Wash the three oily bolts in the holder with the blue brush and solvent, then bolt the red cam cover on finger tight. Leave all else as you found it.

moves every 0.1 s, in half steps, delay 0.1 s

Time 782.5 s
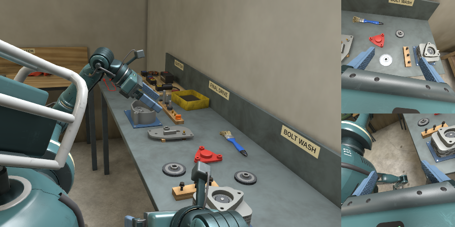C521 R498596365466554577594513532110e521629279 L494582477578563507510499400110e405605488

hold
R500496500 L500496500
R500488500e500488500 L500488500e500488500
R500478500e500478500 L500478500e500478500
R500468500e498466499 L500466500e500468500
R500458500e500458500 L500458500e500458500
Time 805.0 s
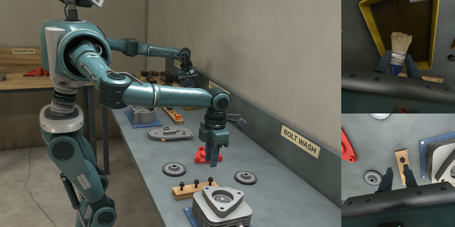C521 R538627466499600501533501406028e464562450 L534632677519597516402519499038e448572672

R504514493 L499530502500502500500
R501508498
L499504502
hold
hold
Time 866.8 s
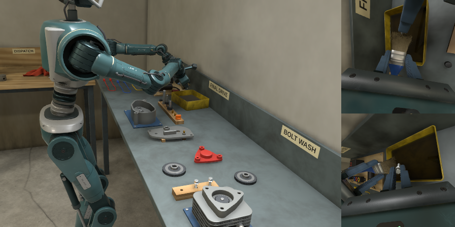C521 R525618668532567567549549428012e485586559 L523619681557581489418555482038e417577694

L504496500
hold
L504496498
L503488492
L500484488
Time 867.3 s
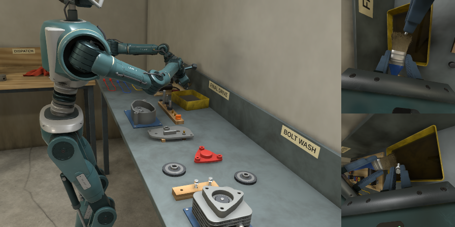C521 R525618668531567567549549428012e485586559 L525619682557581489419555482038e418577694

L489502491
L478524498
L477520495
L489500491
L516486498
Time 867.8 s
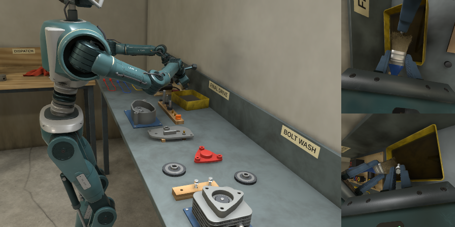C521 R525618668531568567549549428012e485587559 L521620681558581489419556482038e415578695

L535484508
L530482505
L509486494
L487504491
L476524497
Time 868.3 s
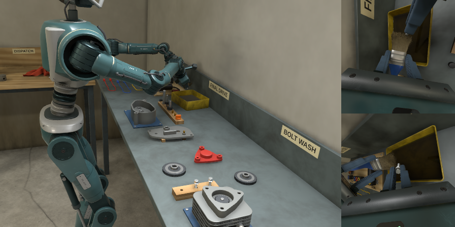C521 R526618668532567567549549428012e485586559 L525617681557581489418555482038e418576694

L479520496
L491500492
L516486498
L535484508
L529484507
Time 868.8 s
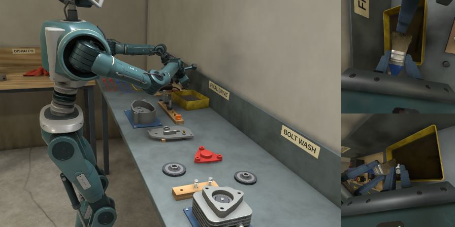C521 R525618667531567567549549428012e485586559 L522619680558581489419555482038e416577695

L508486495
L487504491
L474524495
L477520495
L491500492
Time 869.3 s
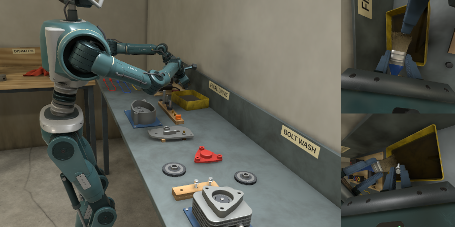C521 R525618668531568567549549428012e485586559 L522619681558581489419556482038e416577694

L517486499
L537484509
L533488512
hold
hold
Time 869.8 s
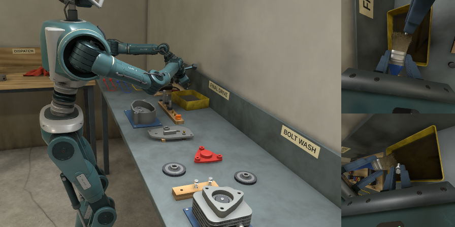C521 R525618668532567567549549428012e485586559 L525618681557581488418555482038e419577693

hold
R493488488 L498494506
R486476477 L494488513
R482470462 L490480520
R478472460 L489472517
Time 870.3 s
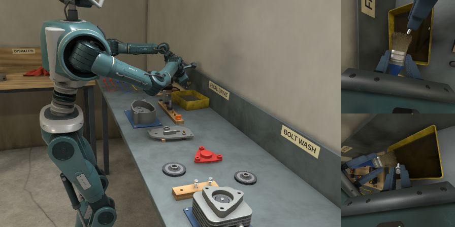C521 R524615666531567568549549428012e486587556 L525617683558581488419555482038e418577694

R479482465 L492468512
R481494474 L498470503
R488500485 L500480500
L500492500
hold
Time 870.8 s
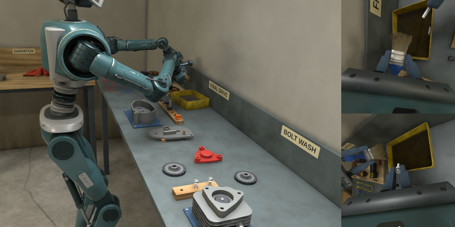C521 R519611658531567568549549428012e489591547 L523610685558581489419556482038e417574695

hold
hold
B500497497
B500491491
B501484485
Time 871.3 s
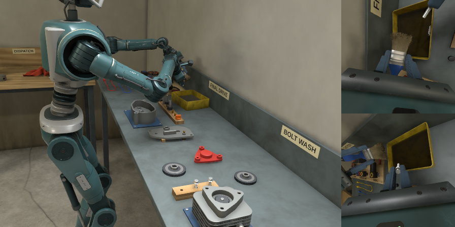C521 R519611658531567567549549428012e489591547 L523610685558581489419556482038e417574695

B501478480
B501473475
B500469471
R498500499 B500465468
B500464466
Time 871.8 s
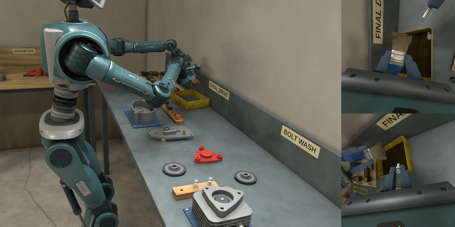C521 R530611637536567565543549425012e491591529 L536610664557581484418556489038e431574682

B500464466
B500466467
B501467469
B501471472
B501476477
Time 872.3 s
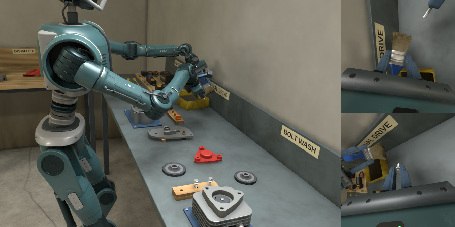C521 R543611602544567560534549420012e492591500 L553610628554581477417556499038e451574659

B500481482
B500487488
B500494494
B501496496
B502493493
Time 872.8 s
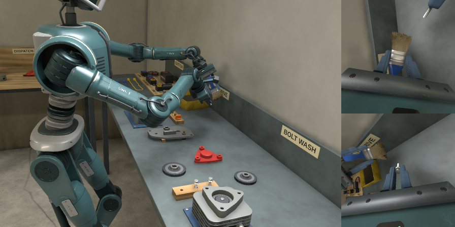C521 R548611585547567557529550418012e491591486 L559610610553581474417556504038e459574647

B504487487
B506480481
B508474476
B509469471
B510466468
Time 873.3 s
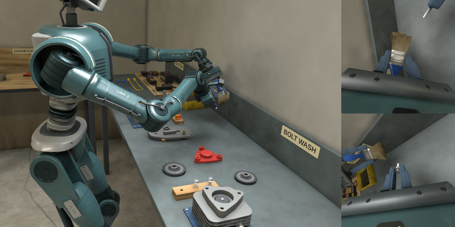C521 R554611570550567555525549417012e491591474 L566610595551581471417556508038e468574637

B510464466
B510463465
B510464466
B509467469
B508470472
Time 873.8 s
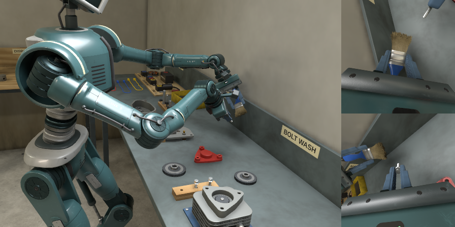C521 R563611537556567549515549414012e490591446 L578610560548581466419555517038e487574610

B507475476
B506481481
B504487487
B502494493
hold
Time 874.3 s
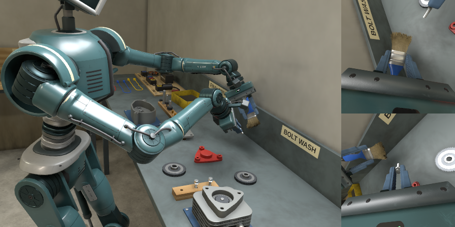C521 R568611510560567544508550414012e487591428 L585610531545581462420555524038e498574592

hold
hold
hold
L497504505498490506500
L494510513494478513500
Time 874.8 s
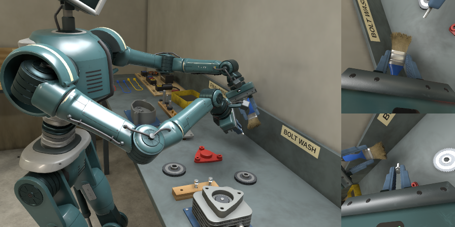C521 R568611508560567543507549413012e487591427 L585610530545581461421556525038e498574591

L490514522491462521500
L487518527492450528500
L486520529488436533500
L486520529487426535500
L486520529489422531500
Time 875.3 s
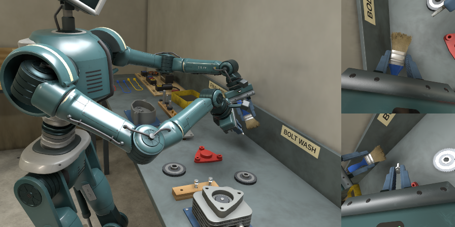C521 R568611508560567543507549413012e487591427 L583614535540587471408538489038e498574591

L487520527492418531500
L488518523494418527500
L488518523494416525500
L487518525497416519500
L488518526498416518500
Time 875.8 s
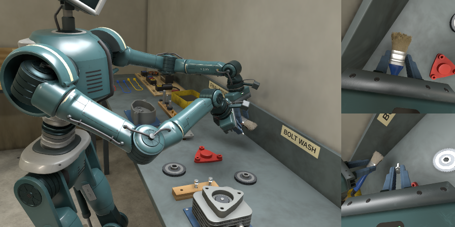C521 R568611508560567543507549413012e487591427 L580619542529595490434513426038e500574587

L488516523500414514500
L489516521502414511500
L489516521506414506500
L489516521507414504500
L489518521509414501500
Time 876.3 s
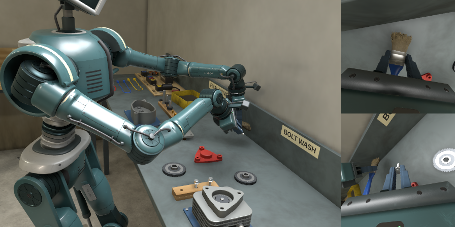C521 R568611508560567543507549413012e487591427 L577624548517598510503510401038e503575582

L490518520511414498500
L488518519513416494500
L487520520514416493500
L489520521516416489500
L490520520520418487500
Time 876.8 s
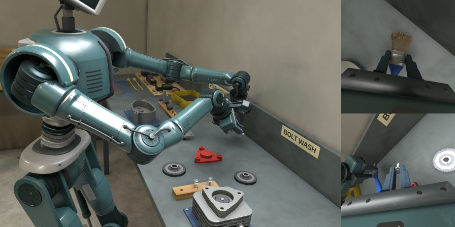C521 R568611508560567543507549413012e487591427 L574629554504596529572517433038e506578575

L491524518524418482500
L489526517525420480500e512504467
L490528515525428480500e509500468
L492526512522438481500e512496467
L496524507517456485500e509498470
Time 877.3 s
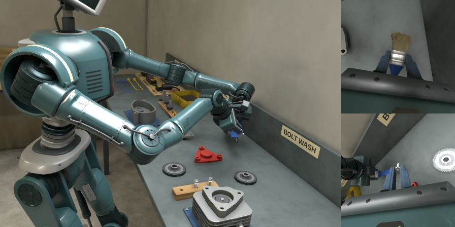C521 R568612508560567543507549413012e487591427 L571635559491588546600510501038e509580566

L498520503512470489500
L499512502506486494500
hold
hold
hold
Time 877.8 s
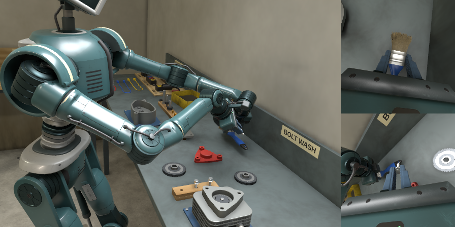C521 R568611508560567543507549413012e487591427 L571639560487585552597500525038e510580561

L501502498
L503506499
L503510502
L503512502
L502512501
L502512501
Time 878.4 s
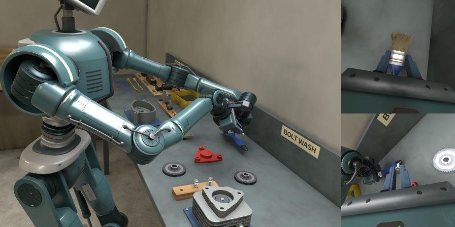C521 R568611508560567543507549413012e487591427 L571641560487585552597500525038e510580560

L502510504
L503510502498500499500
L502512501
L502512501
L502512501
